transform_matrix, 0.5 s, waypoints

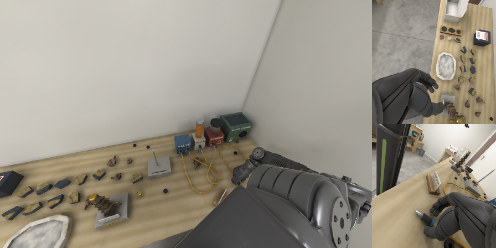R 176 -462 859, -12 4 -99, 36 93 0, 30, tips 12 18 104, 20 61 105, 6 61 105, -9 33 55, -18 33 50. L 369 361 1233, 53 -62 -57, 11 -62 78, 30, tips 12 -18 104, 20 -60 105, 5 -61 105, -8 -34 55, -18 -33 50. Base. Head -36 43. Camera 117 -50 1578, 59 -43 -68, -59 -80 0
right matrix: -0.925 0.361 -0.115 0.176 0.359 0.932 0.045 -0.462 0.124 0.000 -0.992 0.859; gripper: 0.030; thumb: 0.012 0.018 0.104; index: 0.020 0.061 0.105; middle: 0.006 0.061 0.105; ring: -0.009 0.033 0.055; little: -0.018 0.033 0.050
left matrix: 0.839 0.107 0.533 0.369 0.476 -0.620 -0.624 0.361 0.264 0.778 -0.571 1.233; gripper: 0.030; thumb: 0.012 -0.018 0.104; index: 0.020 -0.060 0.105; middle: 0.005 -0.061 0.105; ring: -0.008 -0.034 0.055; little: -0.018 -0.033 0.050
base: 0.000 0.000 0.000
head: -0.635 0.751

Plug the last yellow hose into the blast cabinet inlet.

right matrix: -0.923 0.367 -0.114 0.176 0.365 0.930 0.037 -0.462 0.119 -0.008 -0.993 0.852; gripper: 0.023; thumb: 0.012 0.022 0.104; index: 0.020 0.057 0.105; middle: 0.006 0.056 0.105; little: -0.018 0.033 0.049
left matrix: 0.839 0.106 0.534 0.369 0.476 -0.619 -0.625 0.361 0.264 0.778 -0.570 1.233; little: -0.018 -0.033 0.049
